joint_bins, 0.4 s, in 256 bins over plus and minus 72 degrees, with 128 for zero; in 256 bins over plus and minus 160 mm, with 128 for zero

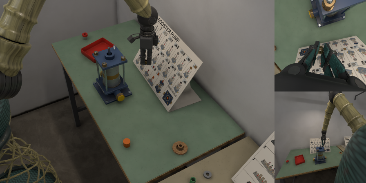R joints 141 9 -25 110 16 -33 30, 642 -492 211, -1 0 -100, 93 36 -1, 15. Torso joints 706. Base. Camera -357 -935 1112, 63 31 -71, 44 -90 0

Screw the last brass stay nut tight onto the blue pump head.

135 128 146 129 103 125 90 26 128 128 128 128
